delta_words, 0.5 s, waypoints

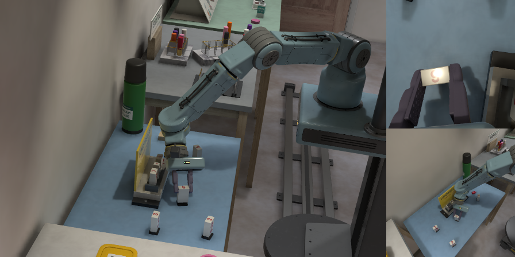R 52 1004 1512, 13 72 -69, -98 -1 -19, 29. Camera 1053, 4 47 88, 100 -9 0

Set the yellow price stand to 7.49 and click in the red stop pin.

R left 1 up 21 away 4 cw 3 close 10
